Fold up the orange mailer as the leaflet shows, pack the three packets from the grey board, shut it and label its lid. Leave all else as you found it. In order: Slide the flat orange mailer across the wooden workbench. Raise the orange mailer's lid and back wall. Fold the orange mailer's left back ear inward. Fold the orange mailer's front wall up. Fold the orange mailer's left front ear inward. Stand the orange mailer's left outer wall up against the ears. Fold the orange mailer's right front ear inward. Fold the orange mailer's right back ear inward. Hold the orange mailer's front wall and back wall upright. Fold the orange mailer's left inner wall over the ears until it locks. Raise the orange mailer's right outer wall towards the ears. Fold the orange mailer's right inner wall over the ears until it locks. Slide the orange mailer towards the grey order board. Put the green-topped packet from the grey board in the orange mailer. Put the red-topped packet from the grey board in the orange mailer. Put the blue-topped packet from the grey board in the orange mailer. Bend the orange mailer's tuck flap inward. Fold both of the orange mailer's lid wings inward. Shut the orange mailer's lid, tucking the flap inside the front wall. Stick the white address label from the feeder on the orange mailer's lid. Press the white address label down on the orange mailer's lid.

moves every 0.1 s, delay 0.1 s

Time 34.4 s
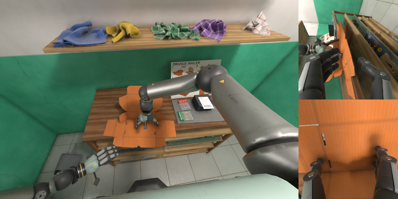C548 R496670351500600499400500501126t500424644i523574647m500574646r477574647e556558333 L450668300578534553470594484048t500534644i523468647m500468647r477468647e358578238 E493548

R501507499500500499500t500500501i500499500
R501508499
R501509499t500501501
Ri500499500
R502510497500499498500t500502501
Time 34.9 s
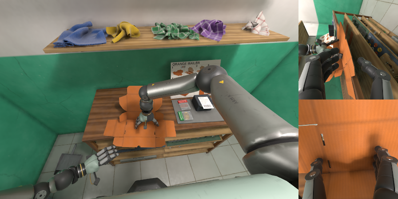C548 R496670352499600500400499501126t500423645i523574647m500574646r477574647e556559333 L450668301578534553470594484048t500534644i523468647m500468647r477468647e358578239 E493548

R502510493500497498500
R502510490499494498500i500499500
R502510487498492498500t500503501m500500501
R503510484499492499500r500499500
R503510483499492499500
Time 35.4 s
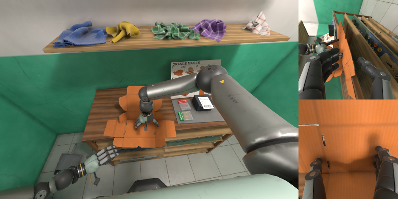C548 R496670349499600500400499494126t500422644i523575646m500576646r477576646e556558333 L450668300578534553470594484048t500534644i523468647m500468647r477468647e358578239 E493548

R503510486499494498500t500505502m500498501r500497500
Ri500497501m500497501r500497501
R503510492
Rt500506503i500496502m500496501r500497502
Rr500496502
Rt500507503 L510502502500498500500
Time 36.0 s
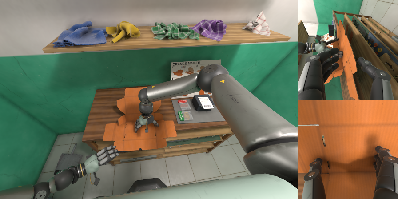C548 R495670347499600500401499489126t500422644i523575646m500576646r477576646e557558333 L450668300578534553470594484048t500534644i523468647m500468647r477468647e358578238 E493548

Ri500496502m500496502 L525506506500495500500
Rt500508503m500495502r500496502 L532507511500495500500
L529504518500496500500
R503511493i500495502r500495502 L522500521
Rt500508504i500495503 L516497520
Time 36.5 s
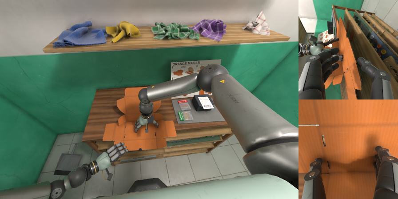C548 R495670347499600500401499489126t500423644i523575646m500576646r477576646e556558333 L462671307574534558471594482048t500534644i523468647m500468647r477468647e362587243 E493548

Rt500509504m500494502r500494502 L510490514e502500511
Ri500494503 L505479508
Rt500510504m500494502 L502472506
R504511493499498498500 L501471510t500497500
Ri500494502 L500473516t500493500
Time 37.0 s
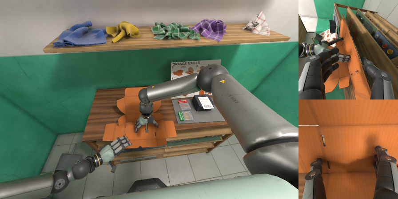C548 R495670347499600500401499489126t500422644i523575647m500574646r477574646e557558333 L466663313574535558471594481054t500540645i523468647m500468647r477468647e362586246 E493548

Rt500511504 L500477523t500491500
L500483527t500489499
Ri500494502m500494503 L499490531t500487499
Rt500512504r500494503 L498498530t500487499
R503511493i500493502 L499504526
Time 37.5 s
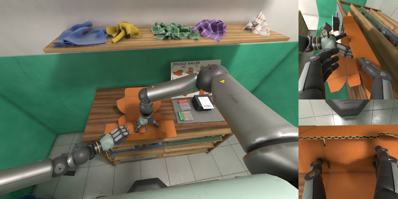C548 R495670347499600500401499488126t500423644i523575646m500575646r477575646e556558333 L465655326574535558471594481049t500535645i523468647m500468647r477468647e361582250 E493548

L500505512
L500498494t500497499
R503511493499499498500 L498496480t500499499
Rt500513505r500493502 L494501473t500501500e494492488
Rm500493502 L491507473500501501500t500503500
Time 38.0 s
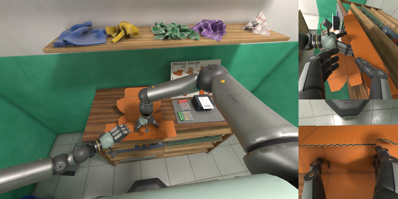C548 R495670346499600500401499488126t500423644i523574646m500575647r477575647e556558333 L464655325574534558471594481040t500526644i523468647m500468647r477468647e361583250 E493548

L489508478501504502500t500505501
L491508484502510505500t500505501
Rt500514505 L493507489504517509500t500505501
L494505493505522512500
Ri500493503r500493503 L494505494504524513500
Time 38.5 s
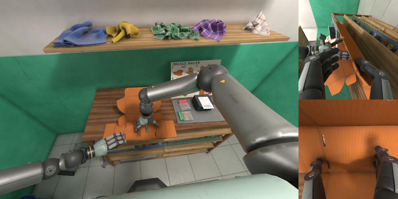C548 R495670347499600500401499488126t500423644i523574646m500574646r477574646e557558333 L459659315580540545459591493046t500532645i523468647m500468647r477468647e359577246 E493548

Rt500515506m500493503 L494505494504525514500
L494505494505524514500
L495504494504523513500
L495504495503521512500
Rt500515505 L497499502503515508500
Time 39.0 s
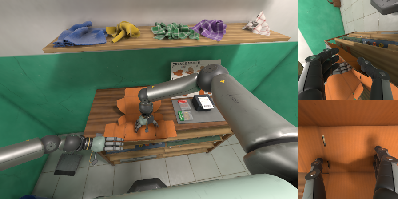C548 R495670346499600500401499488126t500423645i523574647m500574647r477574647e556558333 L455662311581557512442578523047t500533645i523468647m500468647r477468647e359572254 E493548

Rr500492503 L498493511501507504500e503494516
Rm500492503 L501488517500503502500
Rt500515505 L506485521
L512486521
R503511494t500516505 L519488518
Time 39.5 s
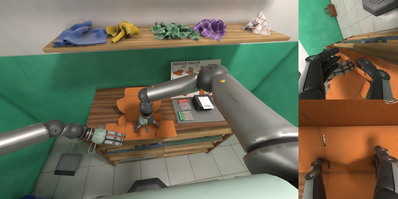C548 R496670346499600500401499488126t500424645i523574647m500574647r477575647e557558333 L456657319579562504440574531049t500535645i523468647m500468647r477468647e361569262 E493548

L523493511
L524497505
L518496501500499500500t500498499
L506492500498498502500
Ri500492503 L492487501496497503500t500498499
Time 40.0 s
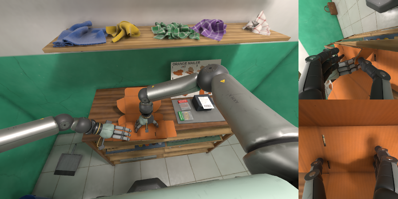C548 R495670346499600500401499488126t500424645i523574647m500574647r477575647e556558333 L465654323578562504439574530049t500535645i523468647m500468647r477468647e364571269 E493548

Rr500491503 L483481502495496504500
Ri500492502r500491502 L484482502496497504500
Rm500491502 L493491501498499502500
L499498500499500501500t500500501
hold
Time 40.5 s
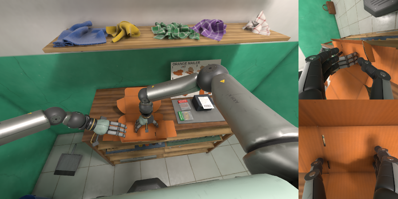C548 R495670346499600500401499488126t500425645i523574646m500574646r477573646e556558333 L459647324574567504434572522047t500533644i523468647m500468647r477468647e362566266 E493548

Rt500515505i500493503r500492503
Rm500492503
hold
L502500500
hold
hold
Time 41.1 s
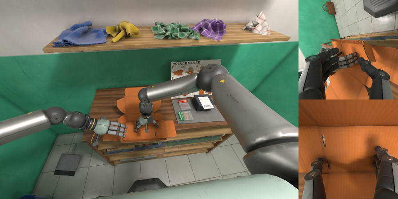C548 R495670346499600500401499488126t500425645i523574647m500573646r477574646e556558333 L459647324574567504434572522047t500533645i523468647m500468647r477468647e362566267 E493548

Rt500514505m500493504r500493504
hold
hold
R503511494
Rm500493502
R503510492499496498500i500494502r500493502
